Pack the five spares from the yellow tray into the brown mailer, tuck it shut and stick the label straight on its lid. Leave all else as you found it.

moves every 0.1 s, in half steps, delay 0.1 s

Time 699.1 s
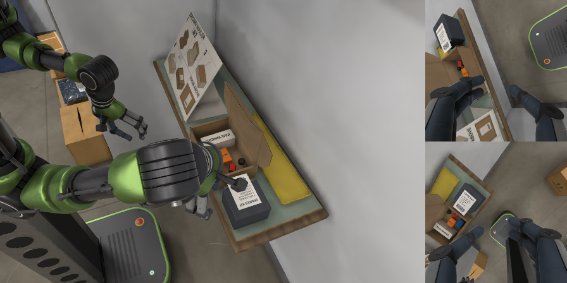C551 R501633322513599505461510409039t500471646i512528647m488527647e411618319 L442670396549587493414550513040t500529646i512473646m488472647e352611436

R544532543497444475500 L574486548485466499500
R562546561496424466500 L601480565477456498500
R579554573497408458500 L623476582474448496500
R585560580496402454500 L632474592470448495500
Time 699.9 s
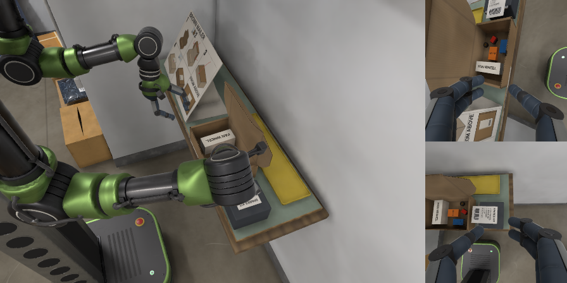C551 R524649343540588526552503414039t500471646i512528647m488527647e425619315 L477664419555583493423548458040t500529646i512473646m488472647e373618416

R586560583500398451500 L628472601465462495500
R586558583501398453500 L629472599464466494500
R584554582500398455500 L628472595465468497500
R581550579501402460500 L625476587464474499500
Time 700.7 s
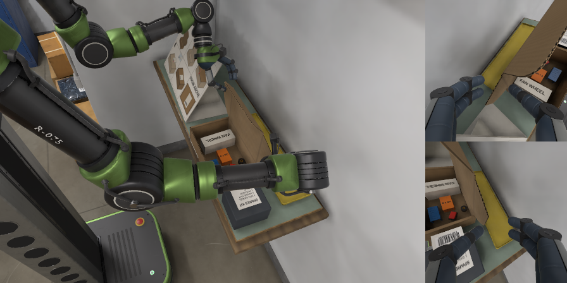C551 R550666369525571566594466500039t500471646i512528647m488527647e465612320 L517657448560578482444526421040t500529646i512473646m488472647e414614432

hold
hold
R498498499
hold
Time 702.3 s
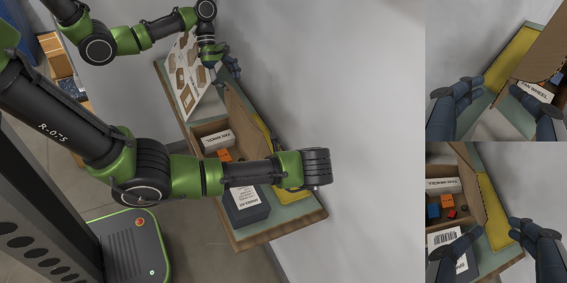C551 R550666370523571567594465505039t500471646i512528647m488527647e468610321 L519657448561577482444525421040t500529646i512473646m488472647e417613433

R477516549496502511500t500504500i500495500m500495500 L496538500t500495500i500504500m500505500
R477516549496502511500t500505500i500494500m500494500 L495538502m500506500
R479514543t500505500i500494500m500494500 L497534503t500495500i500505500
R483510532499500504500t500505500i500494500m500494500 L497526501t500494500i500504500m500506500
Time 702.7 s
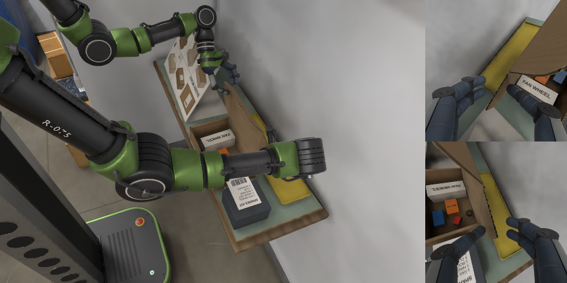C551 R547669378519574565596471505031t500475646i512524647m488523647e469609324 L518663448561577481444525421032t500525646i512476646m488477647e417613433

R486506525t500505500i500494500m500494500 L496518499t500495500i500504500m500506500
R487504512t500505500i500494500m500494500 L491510496t500494500i500504500m500506500
R484500502t500505500i500494500m500494500 L485506494t500494500i500504500m500506500
R481500495t500505500i500494500m500494500 L479502492t500494500i500504500m500506500
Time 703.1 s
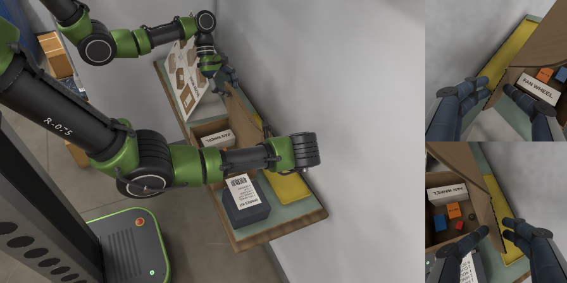C551 R545671382518574564596472505019t500481646i512517647m488517647e468609326 L518667448561577481444525421020t500519646i512480646m488483647e417613433

R478500491t500505500i500494500m500494500 L474500490t500494500i500504500m500506500
R474502490t500505500i500494500m500494500 L471500487t500494500i500504501m500501500
R472502489t500505500i500494500m500494500 L467502485t500494500i500504500m500500499
R472502489t500505500i500494499m500496499 L467504485t500494500i500505500
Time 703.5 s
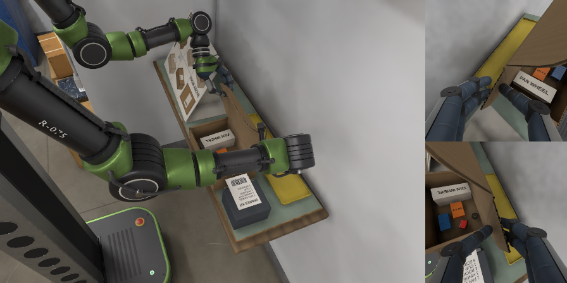C551 R541671381518574564596472505007t500487646i512510647m488510647e465611325 L514667447561577482444525421009t500512646i512485647m488486647e413615432

R470504488t500505500i500495499m500499499 L467506485t500500499i500506499
R471504491t500501500i500499500m500497499 L469508486i500505500
R473506492502502501500t500510494i500492496m500488495 L471508487500498500500i500505500
R477506493504512501500t500520488i500483491m500479490 L479506488496490499500t500501500i500504500
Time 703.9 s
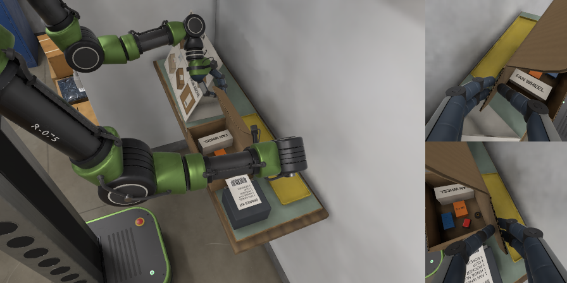C551 R537672379519574564596472505001t500490646i512507647m488509647e460613323 L509668444561577482445525421006t500510645i512491647m488485647e408616429

R481506495507524505500t500527483i500477487m500474486 L485504490494480498500m500501500
R479506498510540506500t500525484 L489504489491468496500t500491496i500506497m500508497
R478506500515554506500 L491502486487458495500t500484492i500511494m500514494
R474508505519564507500i500479489 L489502483486448492500t500482491i500512493m500517493
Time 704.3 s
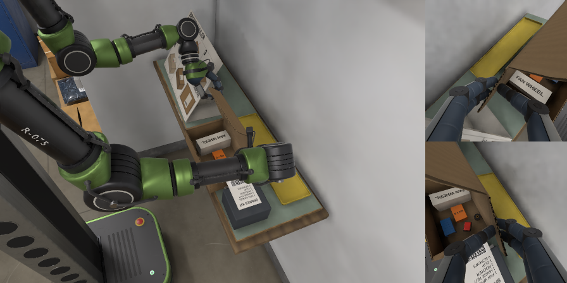C551 R534672378527572564596474489000t500493643i512505646m488508647e454615322 L507669443564576487455523414002t500508644i512495646m488485647e403618426

R472508506521570508500t500524486 L490502481484444492500t500482490i500513493m500518492
R470508512522572509500 L492502477484440492500t500481489i500516492m500521491
R471508514522572509500 L496500477482440491500t500480488i500519490m500523489
R473508520522574509500 L499500476482440491500t500479487i500520489m500524489
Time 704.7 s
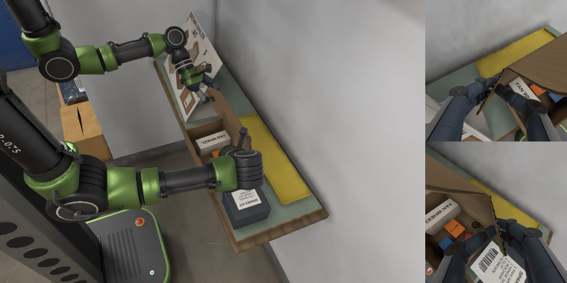C551 R531673379548567557585481451000t500493643i512505646m488508646e438619318 L505670441568573502486516402000t500505642i512495645m488486646e393619421

R477508521522572509500t500523486i500477487 L500500477482440491500t500480488
R478508524522570509500 L503500475482444491500i500521488
R482506523521566508500 L504500478484446492500
R485506522519560507500 L506498479486452492500m500520491
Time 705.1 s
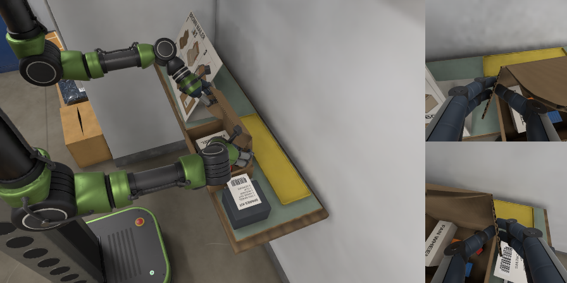C551 R528673382565564540558492419000t500493643i512506646m488507646e424619314 L505670438568571519520506402000t500505642i512494645m488488645e384619417

R488506521518552505500 L505500481486458492500
R487510516518542498500 L503502482490466487500
R484512513518532492500 L496506481496474483500i500523487
R482516508516518487500i500476486m500477488 L489510483501484481500
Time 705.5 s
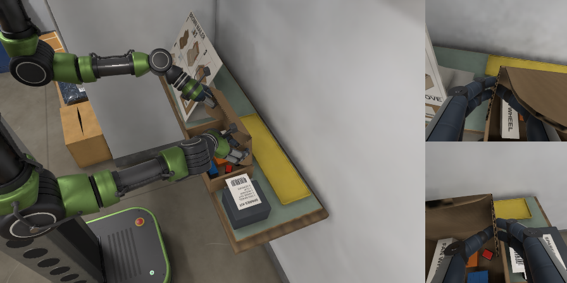C551 R526673384574562526532501405000t500493643i512506646m488506646e419619310 L505670436565570530543498410000t500505642i512493646m488489645e379619416

R480520501514508482500 L483514483504494478500
R482522497511502478500 L482516485507500477500
R482524497509500478500 L482518486509502476500
R482526497509498478500 L482520486509502476500i500525486m500517492
